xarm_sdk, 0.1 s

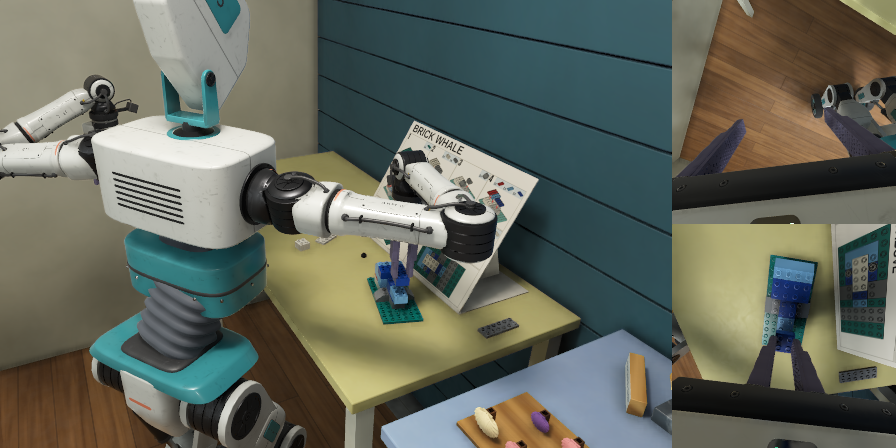R 320 -357 894, 0 0 -100, 60 -80 0, 24. L 220 440 973, 0 0 -100, 0 -100 0, 128. Base. Camera -715 -742 1569, 78 42 -45, 48 -88 1
right.set_servo_cartesian([319.9, -356.6, 893.7, -179.9, -0.2, 37.2])
right.set_gripper_position(161)
left.set_servo_cartesian([219.7, 439.7, 973.1, 179.9, 0.0, 0.1])
left.set_gripper_position(850)
base.move(0.0, 0.0, 0.0)

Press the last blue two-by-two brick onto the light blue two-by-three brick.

right.set_servo_cartesian([320.0, -356.3, 893.8, -180.1, 0.0, 37.2])
right.set_gripper_position(2)
left.set_servo_cartesian([219.7, 439.8, 973.0, 179.9, 0.0, 0.1])
